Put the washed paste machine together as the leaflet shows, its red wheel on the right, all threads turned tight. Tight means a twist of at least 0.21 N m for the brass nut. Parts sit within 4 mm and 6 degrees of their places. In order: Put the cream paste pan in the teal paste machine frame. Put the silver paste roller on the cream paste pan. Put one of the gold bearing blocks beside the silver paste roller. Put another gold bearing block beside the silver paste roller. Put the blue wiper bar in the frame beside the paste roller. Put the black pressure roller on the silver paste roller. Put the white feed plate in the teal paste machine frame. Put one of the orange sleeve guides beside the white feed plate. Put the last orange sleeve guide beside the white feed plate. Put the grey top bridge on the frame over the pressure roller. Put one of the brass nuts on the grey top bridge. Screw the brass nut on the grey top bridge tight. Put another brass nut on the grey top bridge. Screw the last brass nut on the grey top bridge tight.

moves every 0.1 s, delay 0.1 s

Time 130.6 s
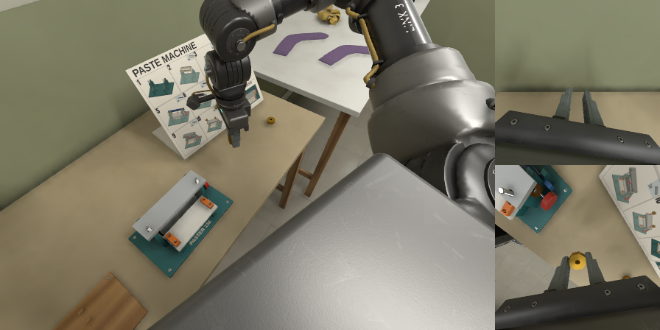C555 R489616356500600500463500593029e541523368 L328602287445558561575500567021e351539185

R466494454499490500500e451490487
R466494454500490500500e451491485
R466494455500490500500e451493482
R467495455499490500500e452494479
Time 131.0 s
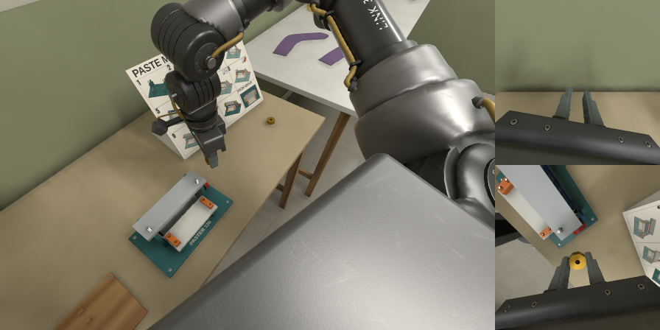C555 R473613334500600500447500585029e521519363 L328602287445558561575500567021e351539185

R467496454499491500500e452495476
R467496454500492501500e454496473
R467497454500492501500e455498470
R467498455500493500500e457499468
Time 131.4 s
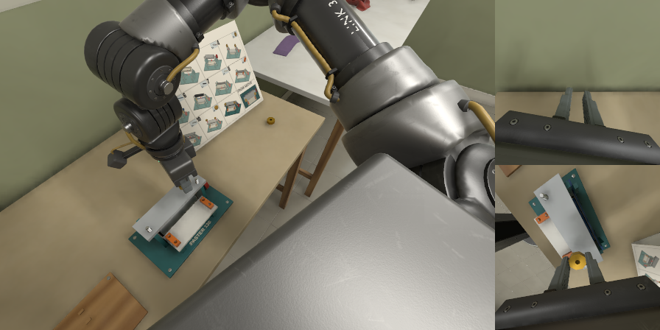C555 R461612318501600500438501578029e501517353 L328603287445558561575500567021e351539185

R469500457500494500500e460501468
R472502462500495501500e466503470
R480507473499496501500e476506479
R489510485
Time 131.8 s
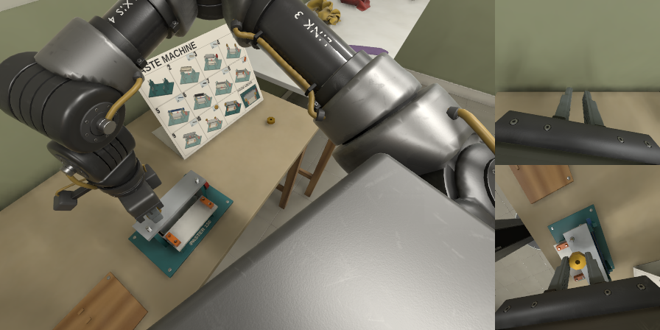C555 R447611298500600500430500571029e485517340 L328602287445558561575500567021e351539185

R496507494
R499502499500500500500
hold
hold
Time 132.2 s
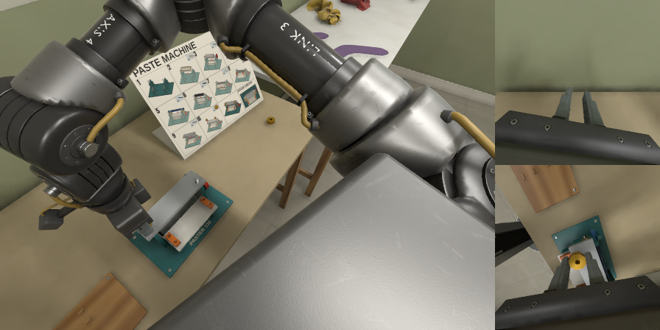C555 R444614293500600499429501570029e481520336 L328602287445558561575500567021e351539185

hold
hold
hold
R501500500
R501501500501500501500
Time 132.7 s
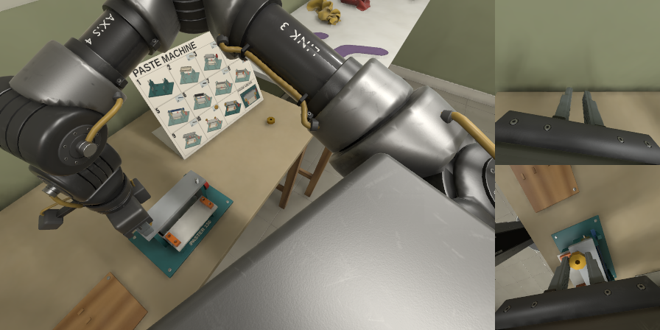C555 R444614294500600499429501570029e481519336 L328602287445558561575500567021e351539185

R501502500
R501503500
R501504500
R500504500
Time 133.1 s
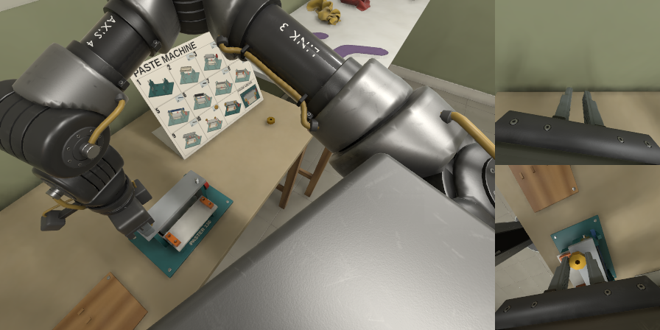C555 R444615294499600500429499570029e480520336 L328602287445558561575500567021e351539185

R500505500
R500505500
R500505500
R500505500
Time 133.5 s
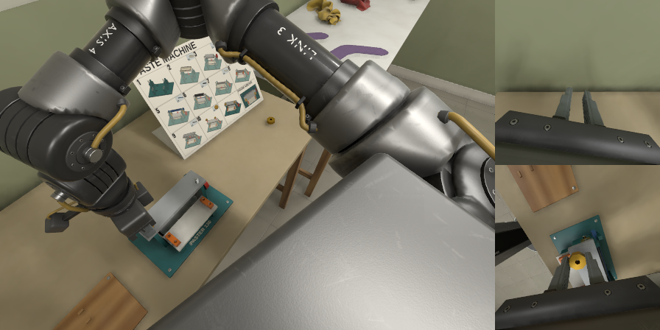C555 R444617294499600500429499570029e480521336 L328602287445558561575500567021e351539185

R501505500
R501505500
R500504500
R500500500
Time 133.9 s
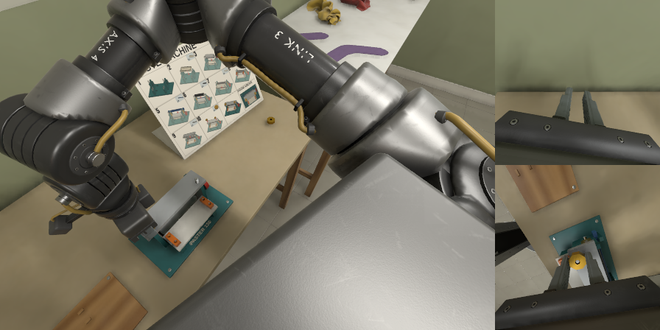C555 R444619294500600500429500570029e479523336 L328602287445558561575500567021e351539185

hold
hold
hold
hold
hold
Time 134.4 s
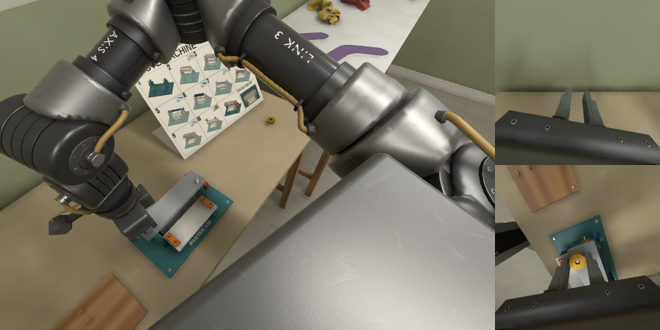C555 R444619294499600500429499570029e479523336 L328602287445558561575500567021e351539185

R501500501500523501500
R501500501500546501500
R501500501500556500500
R501500500500557500500
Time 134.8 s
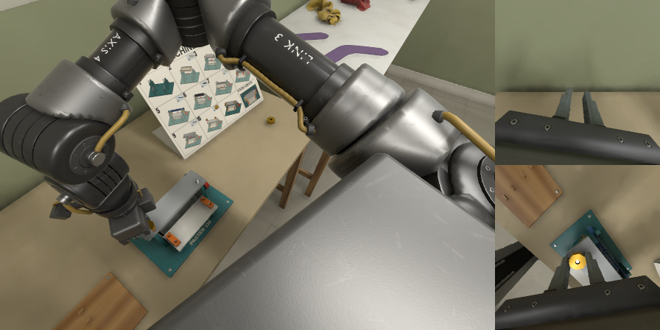C555 R444619294499600500462499593029e480524337 L328602287445558561575500567021e351539185

R501500500500557501500e500496498
R501500500500558501500e500493497
R501500500500559501500
R501500500499558500500
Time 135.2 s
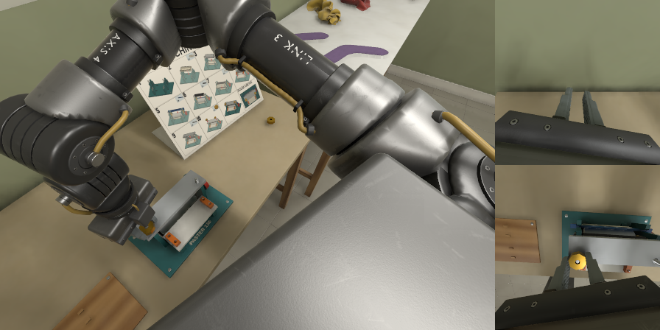C555 R444619294499600501542500591029e479525337 L328602287445558561575500567021e351539185

R501500500499557500500e500497499
R501500500499558501500e500494497
R500500500499557501500
R500500500499558501500
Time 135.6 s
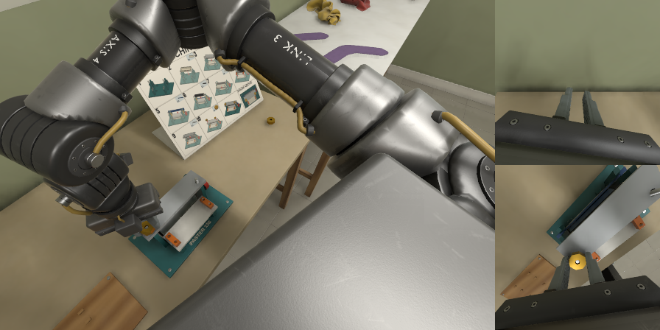C555 R444619294499600501595500531029e479525337 L328602287445558561575500567021e351539185

R500500500499558501500e501497500
R500500500499558501500e501493498
R500500500499557501500
R500500500500557501500
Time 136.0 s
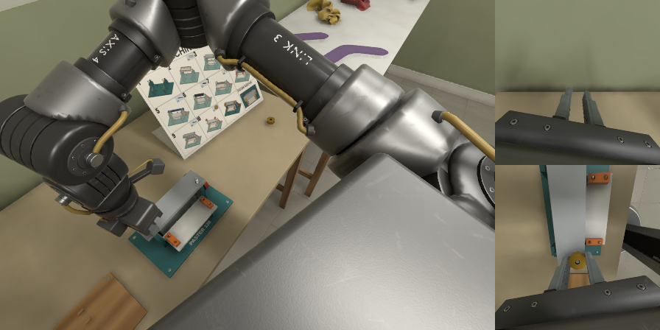C555 R444619294500600501588501453029e479525337 L328602287445558561575500567021e351539185

R500500500500558501500e500497499
R500500500499558501500e501494498
R500500500500558501500
R500500500500554501500
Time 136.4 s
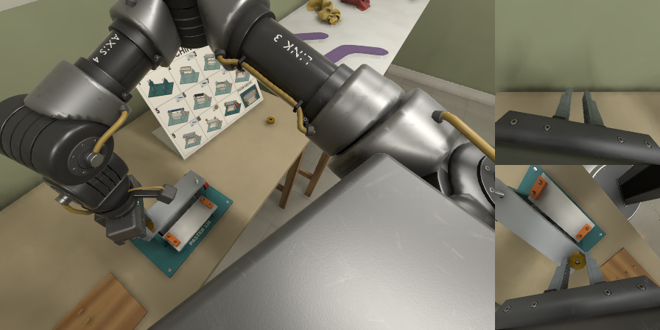C555 R444619294500600500525500403029e479524337 L328602287445558561575500567021e351539185

R500500500500535501500
R500500500500514501500
hold
hold
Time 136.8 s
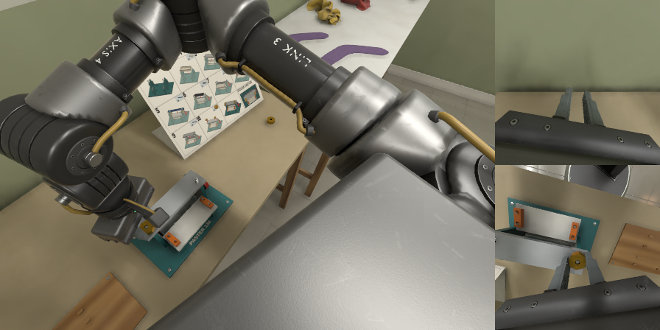C555 R444619294500600501484500401029e479527338 L328602287445558561575500567021e351539185

R500500500500500501500
hold
hold
R500500500500500500512
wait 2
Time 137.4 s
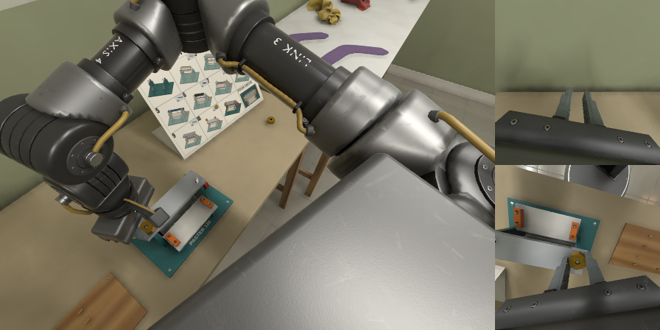C555 R444619294500600500484500401036e479527338 L328602287445558561575500567021e351539185

hold
R500500500500489501500
R500500500500468500500e500493498
R500500500500451500500
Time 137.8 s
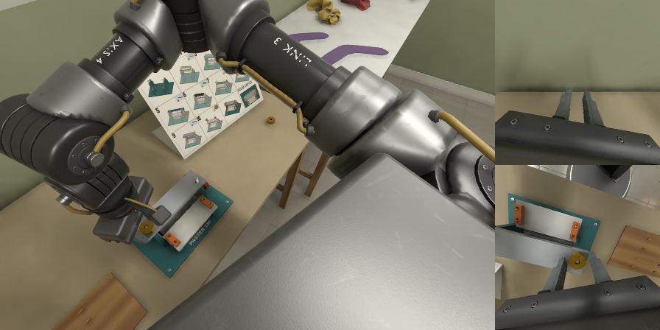C555 R444619294499600500495500400041e479527338 L328602287445558561575500567021e351539185

R500500500501445500500
R500500500501445500500
R500499501501445500500e500489494
R500499500500445500500
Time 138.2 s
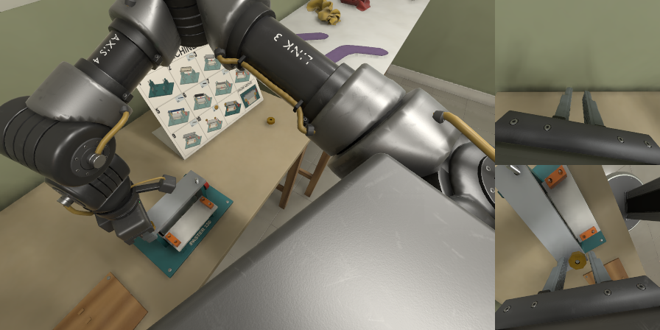C555 R444619294499600501566501425041e479524337 L328603287445558561575500567021e351539185

R501499500500445500500
R501500500501444500500
R500500500501444500500e499490494
R500500500501445499500
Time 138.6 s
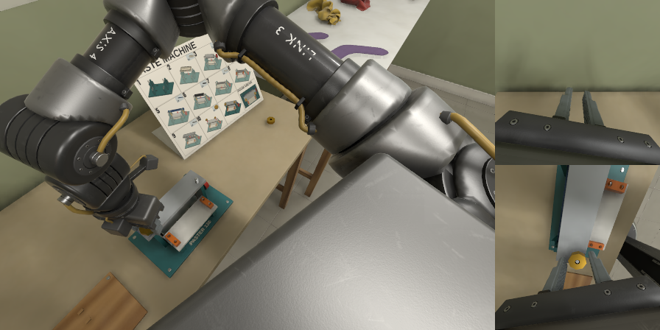C555 R444619294499600500599501483041e479520335 L328602287445558561575500567021e351539185

R500500500501445499500
R501500500500445500500
R500499500500445500500e501490495
R500500501500445500500
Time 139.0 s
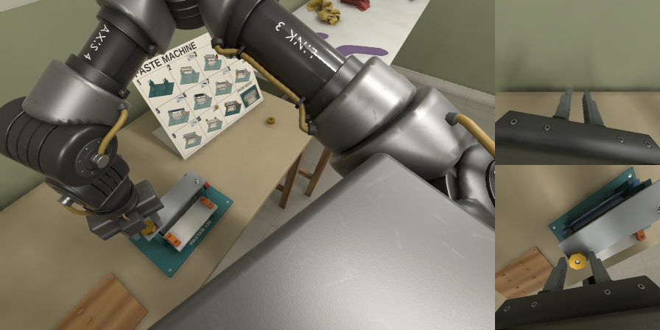C555 R444619294499600500575500566041e479517333 L328603287445558561575500567021e351539185

R500500500501445500500
R500500499501445500500e500490493
R501500500501445500500
R500500500500445500500
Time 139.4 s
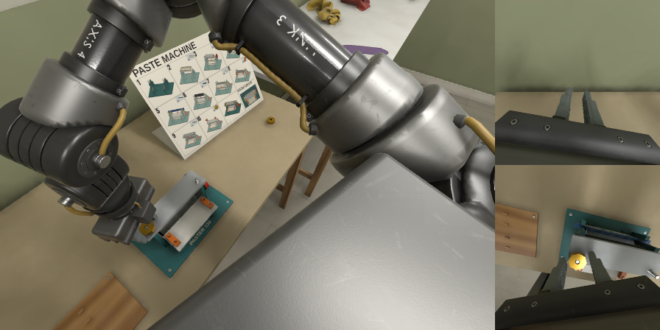C555 R444619294499600501507499600041e479513330 L328602287445558561575500567021e351539185

R500499500500445499500
R500500500500445499500e499490491
R500500500500445500500
R500500500501445500500
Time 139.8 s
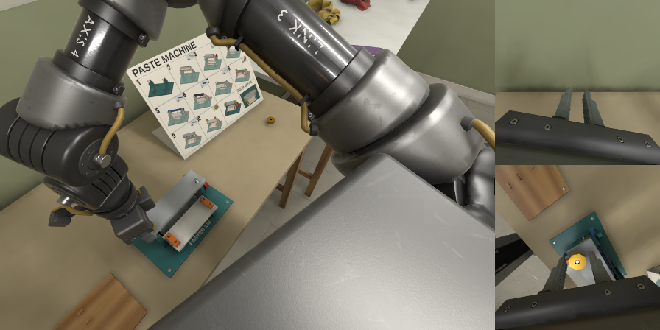C555 R444619294499600500434499575041e479510327 L328602287445558561575500567021e351539185

R500499500501444500500
R501499500500445500500e501500501
R501500500500445500500
R500500500500445500500
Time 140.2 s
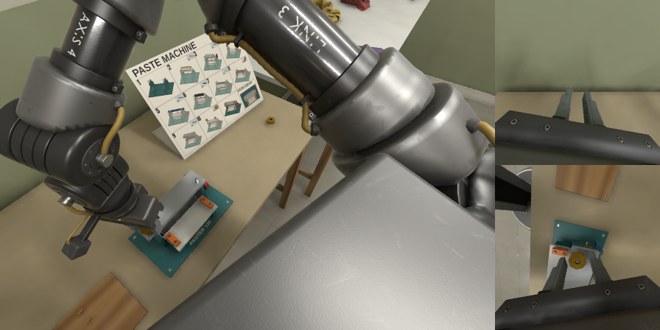C555 R444619294499600500400499507041e479507325 L328602287445558561575500567021e351539185

R500500501501445500500
R500500500501456500500
R500500500500477500500
hold
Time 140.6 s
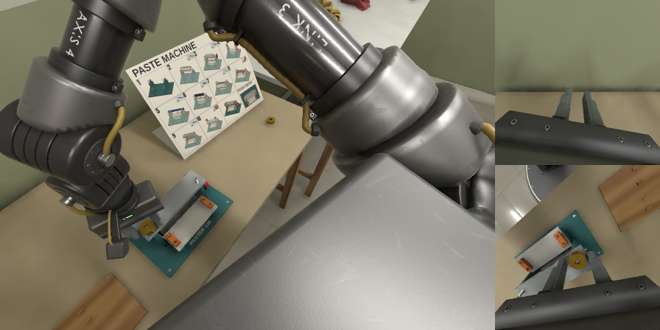C555 R444619294499600501418499443041e479506324 L328602287445558561575500567021e351539185

hold
R501500500500501500460
hold
hold
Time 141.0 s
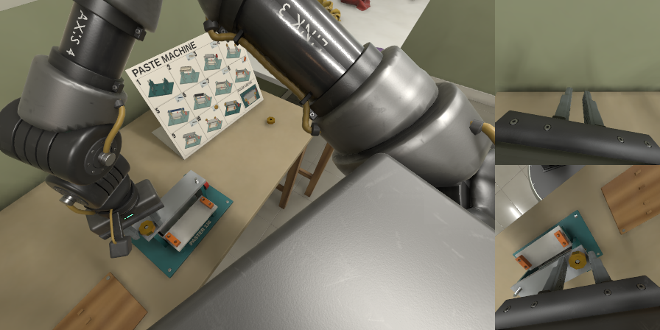C555 R444619294499600500419499442039e479506324 L328602287445558561575500567021e351539185

hold
hold
hold
R500500500500511500500
R500500500500532500500
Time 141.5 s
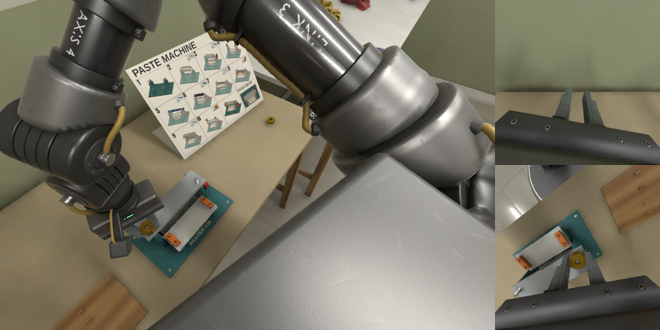C555 R444619294499600500418499443029e479506324 L328602287445558561575500567021e351539185

R500500500500549500500
R500500500499555500500
R500500500499555500500e500506506
R500500500499555500500
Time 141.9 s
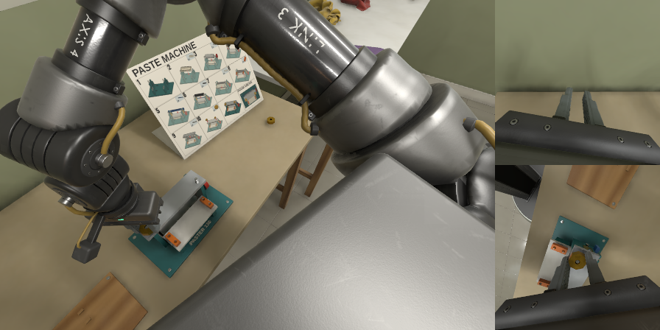C555 R444619294499600501400499496029e479508326 L328602287445558561575500567021e351539185

R500500500499555501500
R500500500499556501500
R500500500499556501500
R500500500499555501500e501507506
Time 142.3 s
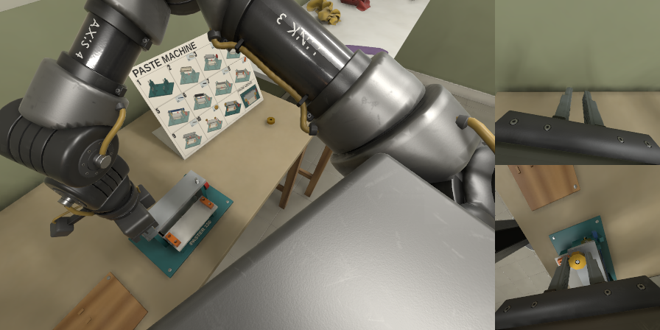C555 R444619294499600501434499575029e479512329 L328603287445558561575500567021e351539185

R500500500499556501500
R500500500499555501500
R500500500499555501500
R500500500499555501500
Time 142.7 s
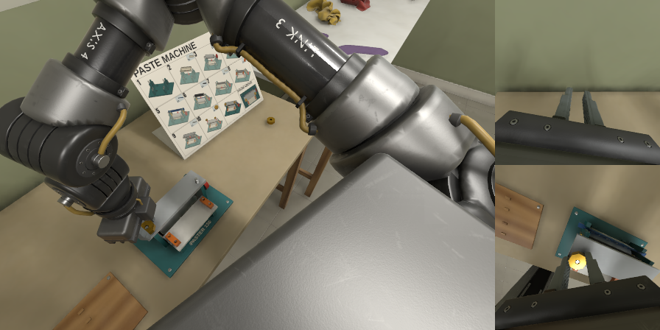C555 R444619294499600501506499600029e479515332 L328602287445558561575500567021e351539185

R500500500499556501500e501507505
R500500500499556501500
R500500500499555501500
R500500500499556501500
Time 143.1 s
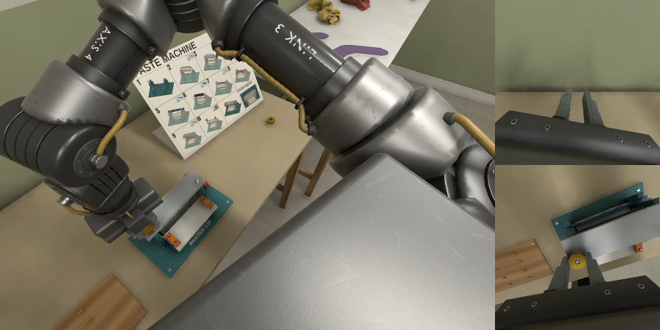C555 R444619294499600501575500566029e479518334 L328602287445558561575500567021e351539185

R500500500499555501500
R500500500499555501500e501507505
R500500500499555501500
R500500500499555501500
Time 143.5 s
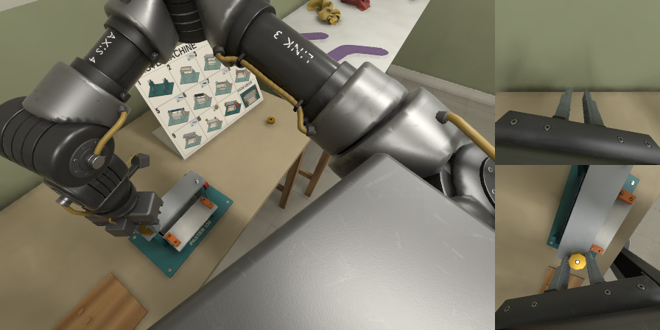C555 R444619294500600501600500503029e479522335 L328602287445558561575500567021e351539185

R500500500499555501500
R500500500499556502500e501507503
R500500500500556501500
R500500500500556501500e500498499
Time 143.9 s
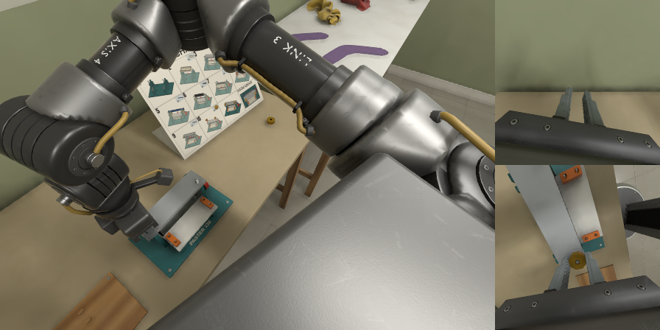C555 R444619294500600500566501424029e479526337 L328602287445558561575500567021e351539185

R500500500500555501500e500495498
R500500500500556501500
R500500500500544501500
R500500500500523501500
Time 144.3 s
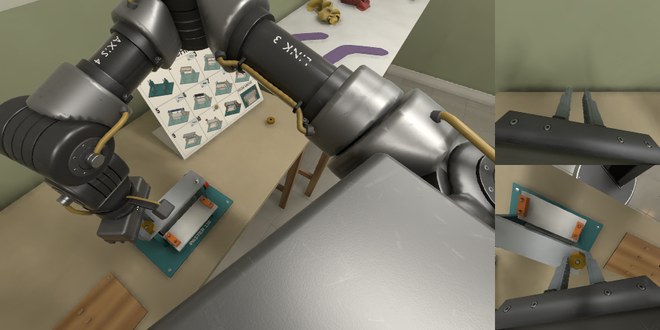C555 R444619294500600501494501400029e479526337 L328602287445558561575500567021e351539185

hold
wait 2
R500500500500500500512
hold
hold
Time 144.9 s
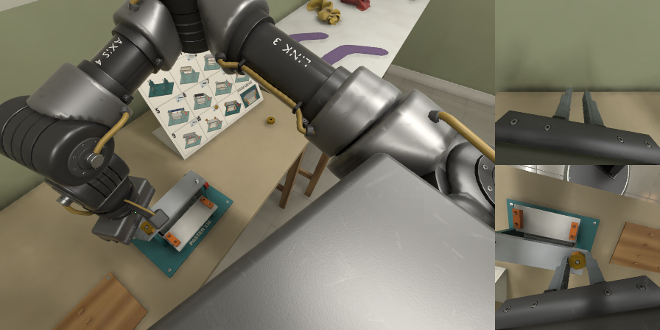C555 R444619294500600501482501402029e479527338 L328602287445558561575500567021e351539185

hold
hold
hold
R500500500500488500500
R500500500500467500500e501494499
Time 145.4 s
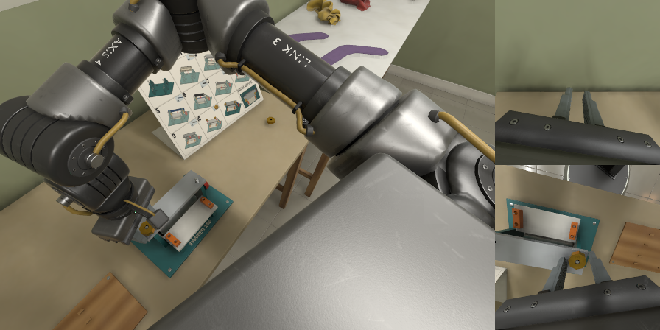C555 R444619294499600501482501402041e479527338 L328602287445558561575500567021e351539185

R500500500500451500500
R501500500501446500500
R501500500501444500500e500489495
R500499500500444500500
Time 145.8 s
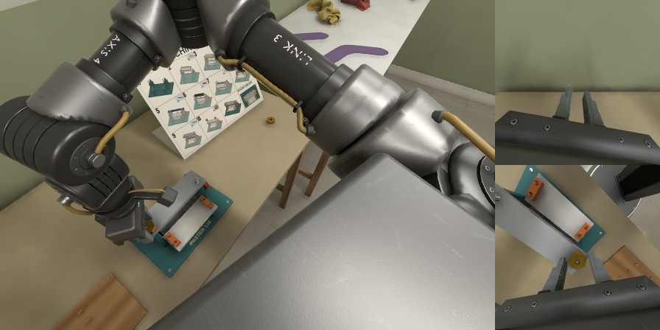C555 R444619294499600501540501408041e479524337 L328602287445558561575500567021e351539185

R500499500500445500500
R500500501501445500500
R500500500501445500500e499490494
R500500500501445500500
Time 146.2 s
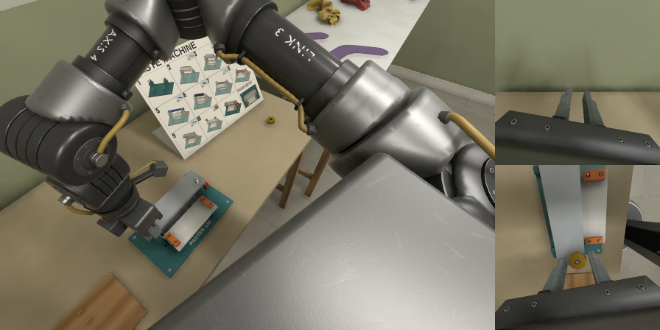C555 R444619294499600501593501464041e479521335 L328602287445558561575500567021e351539185

R500499500501445500500
R501500500500445499500e500491494
R501500500500445499500
R500500500501445500500
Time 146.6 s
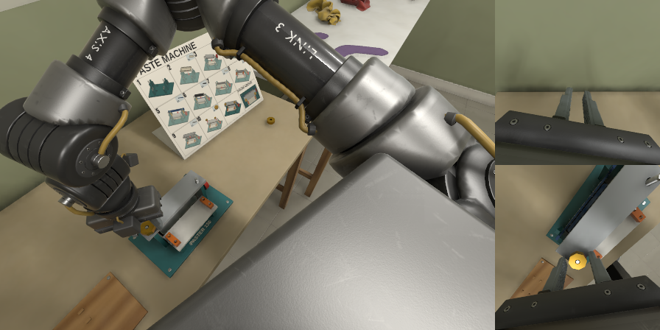C555 R444619294499600500592501540041e479517333 L328602287445558561575500567021e351539185

R500500500501445500500
R500499500500445500500e500491494
R500499500500445500500
R500500500500445500500
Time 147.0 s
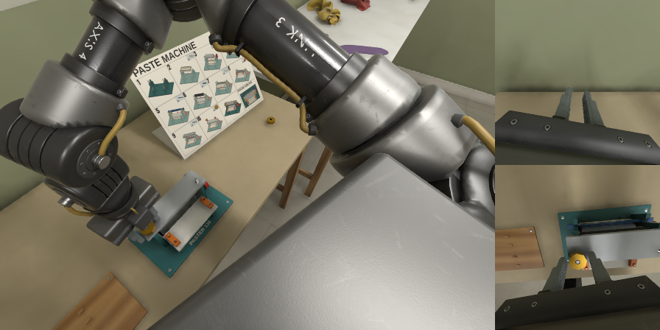C555 R444619294499600501536500593041e479513330 L328602287445558561575500567021e351539185

R501500500501445500500
R501500500501444500500e500490492
R500500500500445500500
R500500501500445499500
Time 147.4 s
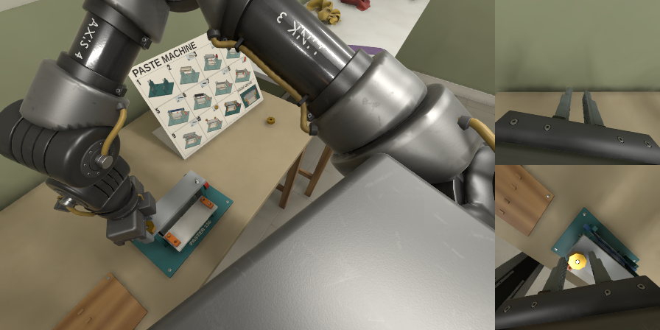C555 R444620293499600501460499592041e479510328 L328602287445558561575500567021e351539185

R500499500501445499500
R500499500501444500500e500499499
R500500500500445500500
R500501500500446500500
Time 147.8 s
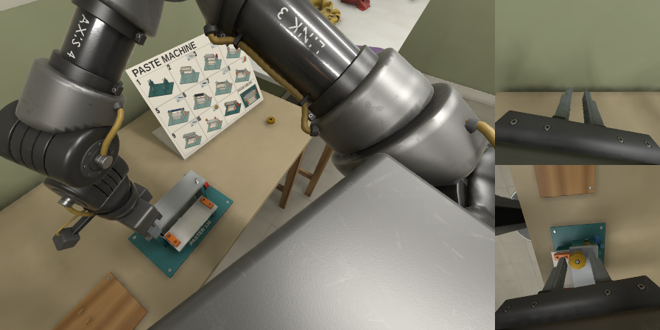C555 R444619294499600501407499536041e479508325 L328602287445558561575500567021e351539185

R500500501501445500500e500500500
R500499500501445500500
R500500500500457499500
R501500500500477499500
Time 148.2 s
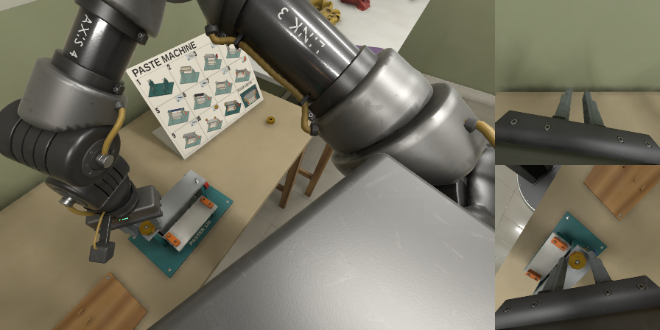C555 R444619294499600501408499460041e479508326 L328602287445558561575500567021e351539185

hold
hold
R500500500500501500460
hold
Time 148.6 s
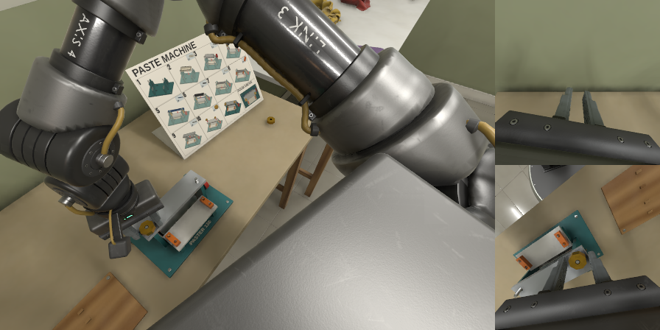C555 R444619294499600500418500442041e479507325 L328602287445558561575500567021e351539185

hold
hold
hold
hold
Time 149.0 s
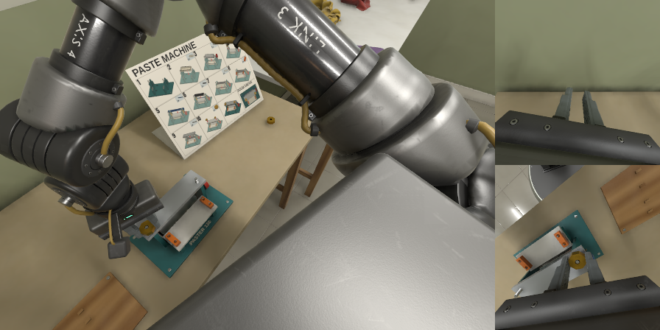C555 R444619294499600501418500443029e479507325 L328602287445558561575500567021e351539185

R500500500500511501500
R500500500500532501500
R500500500500548501500
R500500500499554501500
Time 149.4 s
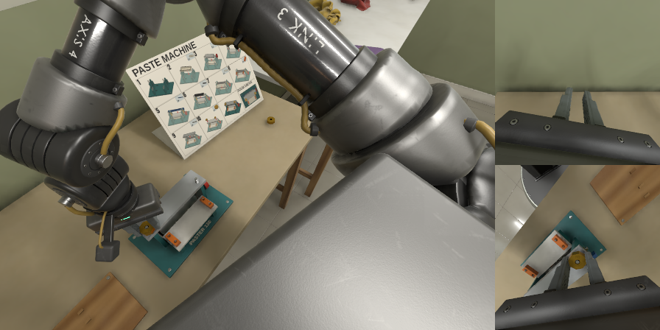C555 R444619294499600501405500468029e479508326 L328602287445558561575500567021e351539185

R500500500499556501500
R500500500499555501500
R500500500499555501500
R500500500500555501500e500508506
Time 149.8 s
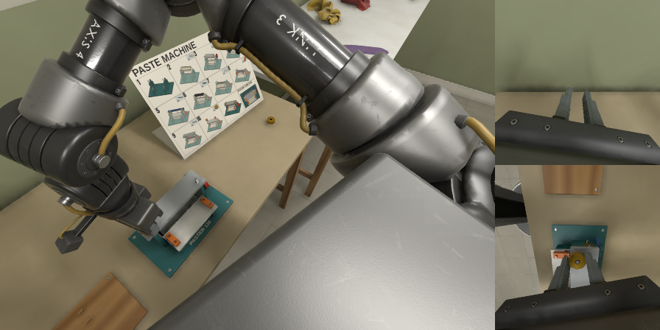C555 R444619294500600501410500545029e479512329 L328602287445558561575500567021e351539185

R500500500500555501500
R500500500500555501500
R500500500500555501500e501507506
R500500500500556501500
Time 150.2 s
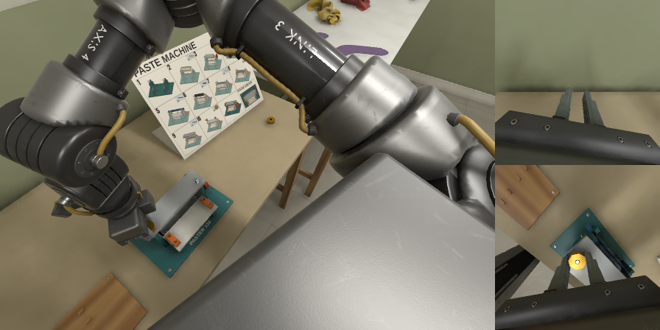C555 R444619294500600501459499591029e479516332 L328602287445558561575500567021e351539185

R500500500500556501500
R500500500500555501500e501507505
R500500500500556501500
R500500500500556501500
